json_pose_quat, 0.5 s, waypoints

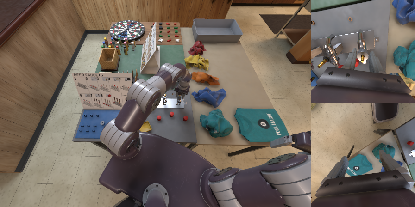R 323 -434 359, 0 0 -100, 0 100 0, 94. L 555 83 115, 1 0 -100, 9 -100 0, 38. Base. Head 25 60. Camera 4 26 918, 45 21 -87, 42 -91 0
{"right": {"position": [0.323, -0.434, 0.359], "rotation": [0.001, 0.000, -1.000, -0.001], "gripper": 0.094}, "left": {"position": [0.555, 0.083, 0.115], "rotation": [0.002, 0.999, 0.043, 0.003], "gripper": 0.038}, "base": [0.000, 0.000, 0.000], "head": [0.435, 1.049]}

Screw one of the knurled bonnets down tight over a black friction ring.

{"right": {"position": [0.323, -0.434, 0.360], "rotation": [0.000, 0.000, -1.000, 0.000]}, "left": {"rotation": [0.003, 0.832, 0.555, 0.001]}}
